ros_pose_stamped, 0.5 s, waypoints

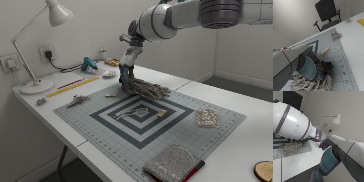R 677 -164 1044, 0 0 -100, 100 0 0, 119, tips 21 -14 152, 30 130 154, 6 130 155. L 909 -9 788, -1 0 -100, -37 -93 1, 32, tips 24 -32 154, 30 -69 154, 6 -100 155. Camera 810 932 1194, 6 -90 -44, -100 -3 -7
right_pose: {position: {x: 0.6772, y: -0.1641, z: 1.0436}, orientation: {x: 0.707, y: 0.707, z: 0.000, w: 0.001}}
right_gripper: {position: 0.1190}
right_thumb: {thumb_x: 0.0213, thumb_y: -0.0135, thumb_z: 0.1519}
right_index: {index_x: 0.0300, index_y: 0.1296, index_z: 0.1536}
right_middle: {middle_x: 0.0057, middle_y: 0.1302, middle_z: 0.1545}
left_pose: {position: {x: 0.9087, y: -0.0092, z: 0.7880}, orientation: {x: 0.982, y: -0.186, z: -0.003, w: 0.002}}
left_gripper: {position: 0.0318}
left_thumb: {thumb_x: 0.0245, thumb_y: -0.0320, thumb_z: 0.1541}
left_index: {index_x: 0.0297, index_y: -0.0688, index_z: 0.1541}
left_middle: {middle_x: 0.0060, middle_y: -0.0996, middle_z: 0.1545}

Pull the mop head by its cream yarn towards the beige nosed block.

right_pose: {position: {x: 0.6772, y: -0.1642, z: 1.0434}, orientation: {x: 0.707, y: 0.707, z: 0.000, w: 0.000}}
left_pose: {position: {x: 0.9338, y: -0.0192, z: 0.7793}, orientation: {x: 0.982, y: -0.188, z: 0.002, w: 0.002}}
left_gripper: {position: 0.0165}
left_thumb: {thumb_x: 0.0267, thumb_y: -0.0362, thumb_z: 0.1534}
left_index: {index_x: 0.0295, index_y: -0.0650, index_z: 0.1529}
left_middle: {middle_x: 0.0060, middle_y: -0.0994, middle_z: 0.1545}
